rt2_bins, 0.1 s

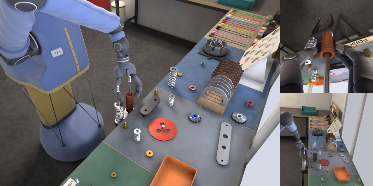R 635 -24 36, 32 -20 -93, 52 86 0, 57, tips 0 -41 176, 15 39 177, -15 39 178. Base. Camera 1089 -664 782, -38 63 -68, 84 54 3

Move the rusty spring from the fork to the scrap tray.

0 128 128 128 128 128 128 173 128 130 128 128 126 128 128 126 128 128 128 128
